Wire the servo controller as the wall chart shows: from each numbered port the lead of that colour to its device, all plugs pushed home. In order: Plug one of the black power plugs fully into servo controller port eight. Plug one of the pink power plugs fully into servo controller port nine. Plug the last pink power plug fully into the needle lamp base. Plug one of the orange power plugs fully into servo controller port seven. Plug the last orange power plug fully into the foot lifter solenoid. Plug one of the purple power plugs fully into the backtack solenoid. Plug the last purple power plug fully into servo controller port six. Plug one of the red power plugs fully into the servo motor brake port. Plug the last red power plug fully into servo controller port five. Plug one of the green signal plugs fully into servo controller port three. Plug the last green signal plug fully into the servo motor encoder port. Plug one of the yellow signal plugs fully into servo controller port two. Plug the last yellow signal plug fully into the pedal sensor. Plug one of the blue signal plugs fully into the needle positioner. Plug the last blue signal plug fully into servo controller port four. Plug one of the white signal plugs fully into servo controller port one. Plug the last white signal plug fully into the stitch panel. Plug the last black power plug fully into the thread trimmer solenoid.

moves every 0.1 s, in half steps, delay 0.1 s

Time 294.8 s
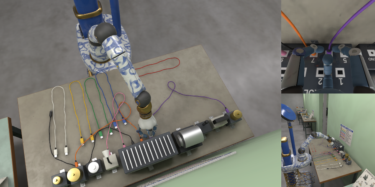C567 R519762301518584449596473489029t500476640i520511643m518489595e466672393

Rt500505501i507504504
Rt500506501
Rt500503501
Ri499499501
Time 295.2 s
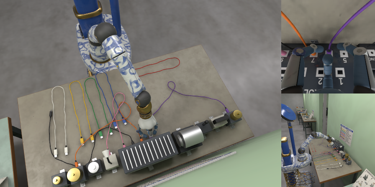C567 R519761302518584449596473490036t500478641i530518646m518489595e466672394

hold
hold
R498490504
R497480508
R492466521
